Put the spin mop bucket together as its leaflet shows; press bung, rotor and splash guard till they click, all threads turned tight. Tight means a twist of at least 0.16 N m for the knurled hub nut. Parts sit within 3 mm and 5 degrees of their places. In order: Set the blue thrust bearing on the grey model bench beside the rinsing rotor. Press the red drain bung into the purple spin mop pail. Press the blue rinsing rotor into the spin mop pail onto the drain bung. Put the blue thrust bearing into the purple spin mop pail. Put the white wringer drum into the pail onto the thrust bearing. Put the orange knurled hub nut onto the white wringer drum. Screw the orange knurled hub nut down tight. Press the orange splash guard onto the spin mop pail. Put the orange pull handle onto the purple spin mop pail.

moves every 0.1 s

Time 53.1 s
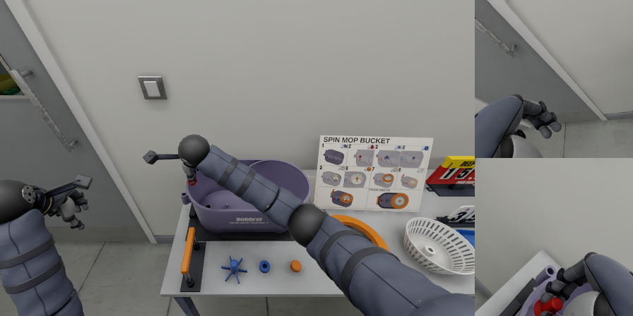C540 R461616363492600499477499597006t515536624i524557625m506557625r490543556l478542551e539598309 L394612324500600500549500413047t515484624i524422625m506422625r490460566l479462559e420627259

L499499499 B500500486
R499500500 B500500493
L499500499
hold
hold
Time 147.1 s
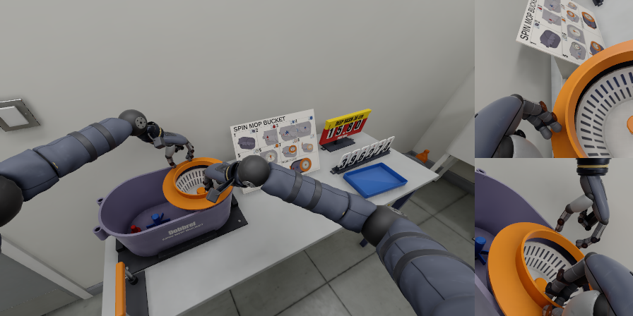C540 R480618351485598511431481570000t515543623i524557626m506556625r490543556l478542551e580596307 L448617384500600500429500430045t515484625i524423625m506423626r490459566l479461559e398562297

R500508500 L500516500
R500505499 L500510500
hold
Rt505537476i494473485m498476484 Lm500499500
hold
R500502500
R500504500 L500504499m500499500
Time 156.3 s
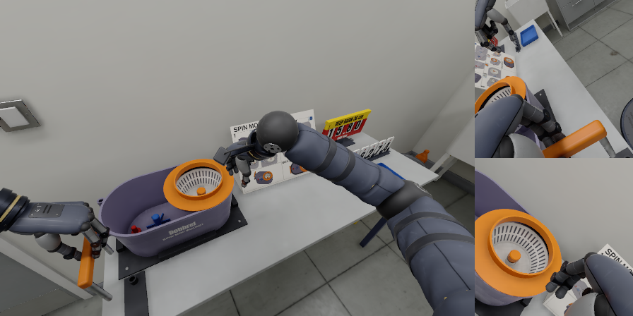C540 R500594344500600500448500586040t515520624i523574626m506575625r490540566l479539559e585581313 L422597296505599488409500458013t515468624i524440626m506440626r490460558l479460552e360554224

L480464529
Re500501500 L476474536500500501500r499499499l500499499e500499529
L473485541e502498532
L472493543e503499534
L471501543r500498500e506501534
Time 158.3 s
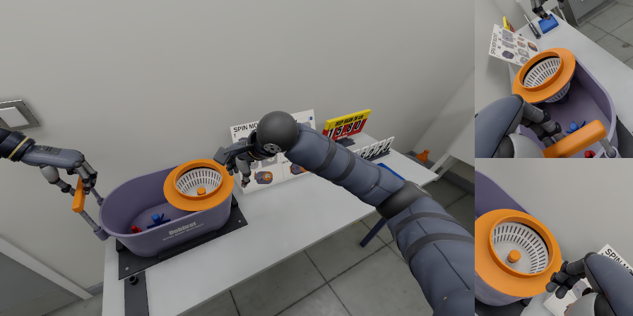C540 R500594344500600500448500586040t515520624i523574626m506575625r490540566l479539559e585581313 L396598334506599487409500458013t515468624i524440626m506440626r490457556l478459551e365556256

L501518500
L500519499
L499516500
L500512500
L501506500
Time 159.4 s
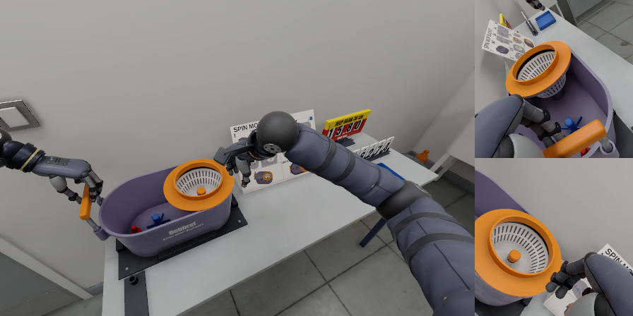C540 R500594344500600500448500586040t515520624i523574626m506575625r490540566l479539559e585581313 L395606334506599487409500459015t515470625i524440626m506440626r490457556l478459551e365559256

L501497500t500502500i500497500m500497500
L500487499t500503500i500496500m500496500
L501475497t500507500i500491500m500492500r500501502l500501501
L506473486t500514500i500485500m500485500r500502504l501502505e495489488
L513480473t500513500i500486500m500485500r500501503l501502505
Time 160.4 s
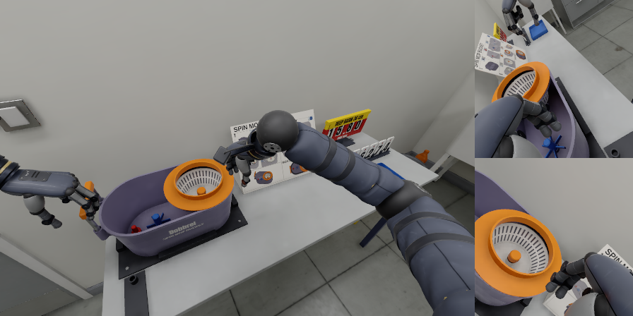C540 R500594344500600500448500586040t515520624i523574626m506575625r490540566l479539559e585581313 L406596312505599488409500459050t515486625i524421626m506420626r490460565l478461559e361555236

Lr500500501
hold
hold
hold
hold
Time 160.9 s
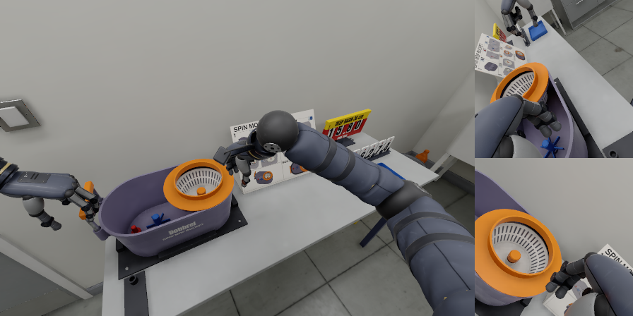C540 R500594344500600500448500586040t515520624i523574626m506575625r490540566l479539559e585581313 L406596312506599487409500458050t514486625i524421626m506420626r490460566l479461560e361555235

hold
hold
hold
hold
hold
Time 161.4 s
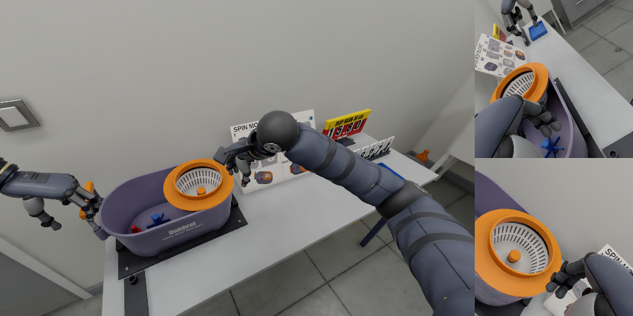C540 R500594344500600500448500586040t515520624i523574626m506575625r490540566l479539559e585581313 L406597312506599487409500458050t514486625i524421626m506420626r490460566l479461560e361555235

hold
hold
hold
hold
hold
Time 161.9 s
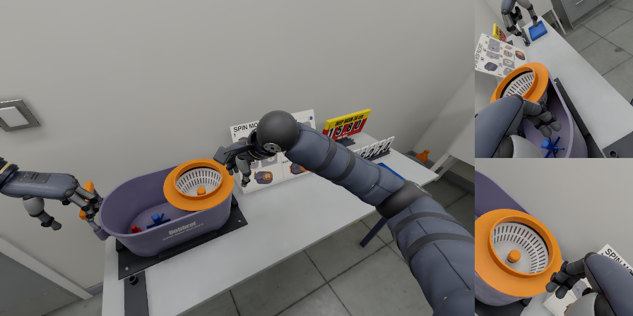C540 R500594344500600500448500586040t515520624i523574626m506575625r490540566l479539559e585581313 L406597312506599487409500458050t514486625i524421626m506420626r490460566l479461560e361555235

done
